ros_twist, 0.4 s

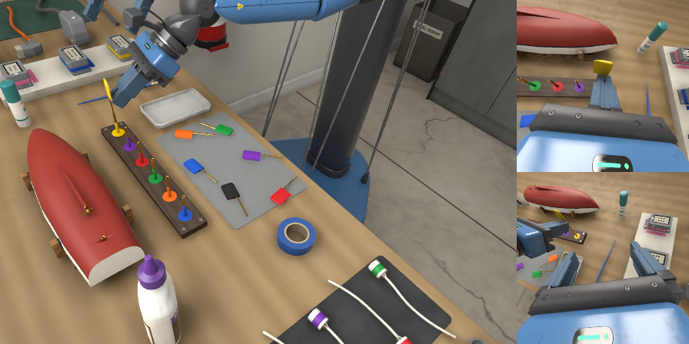R 590 -183 159, 72 28 -64, 36 -93 0, 94. L 676 -28 92, 74 -16 -65, -21 -98 1, 2. Camera 925 551 523, -53 -46 -71, -72 69 8

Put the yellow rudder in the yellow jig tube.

right_twist: {linear: {x: 0.000, y: 0.000, z: 0.000}, angular: {x: 0.00, y: 0.00, z: 0.00}}
right_gripper: {position: 0.094}
left_twist: {linear: {x: -0.002, y: 0.001, z: -0.042}, angular: {x: 0.00, y: 0.00, z: 0.00}}
left_gripper: {position: 0.000}
